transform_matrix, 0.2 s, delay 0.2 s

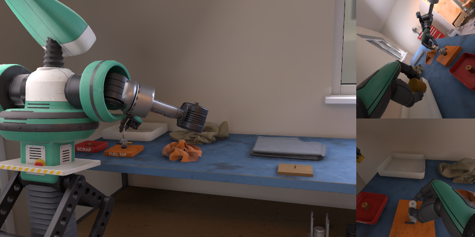R 471 1 115, 10 58 -81, 99 -16 1, 4, tips 16 32 124, 16 59 125, 7 45 63, -10 43 56, -22 42 51. L 612 268 172, 20 -51 -84, 23 86 -47, 28, tips 16 -27 124, 24 -68 125, 7 -71 124, -10 -43 56, -22 -41 51. Base. Camera -859 -788 429, 92 36 -18, 36 -93 -4
right matrix: 0.126 0.987 0.103 0.471 0.798 -0.162 0.580 0.001 0.589 0.009 -0.808 0.115; gripper: 0.004; thumb: 0.016 0.032 0.124; index: 0.016 0.059 0.125; middle: 0.007 0.045 0.063; ring: -0.010 0.043 0.056; little: -0.022 0.042 0.051
left matrix: -0.954 0.225 0.199 0.612 0.096 0.855 -0.509 0.268 -0.285 -0.467 -0.837 0.172; gripper: 0.028; thumb: 0.016 -0.027 0.124; index: 0.024 -0.068 0.125; middle: 0.007 -0.071 0.124; ring: -0.010 -0.043 0.056; little: -0.022 -0.041 0.051
base: 0.000 0.000 0.000

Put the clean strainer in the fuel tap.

right matrix: 0.128 0.987 0.101 0.471 0.799 -0.163 0.578 0.001 0.587 0.007 -0.809 0.105; gripper: 0.000; thumb: 0.017 0.047 0.120; index: 0.018 0.045 0.120
left matrix: -0.954 0.225 0.199 0.612 0.096 0.855 -0.509 0.268 -0.284 -0.467 -0.837 0.172; gripper: 0.013; thumb: 0.018 -0.052 0.115; index: 0.022 -0.054 0.121; middle: 0.007 -0.061 0.121; little: -0.021 -0.041 0.052
